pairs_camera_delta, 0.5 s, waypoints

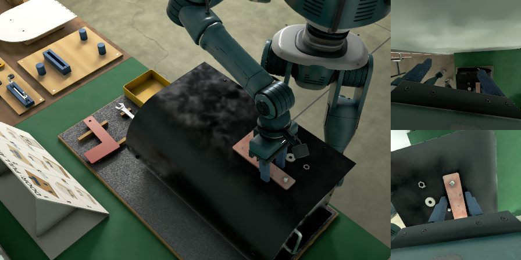R 178 90 1016, 10 72 69, -71 54 -45, 44. L 427 -65 716, 27 75 60, -87 46 -19, 110. Base. Camera 1106, 0 -64 -77

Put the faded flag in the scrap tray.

R: position x=-1 y=-1 z=+0 rotation rx=-0.1 ry=+0.1 rz=-0.1 grip=-41 | L: position x=+0 y=+0 z=+0 | base forward=+0 left=+0 turn_left=+0.0
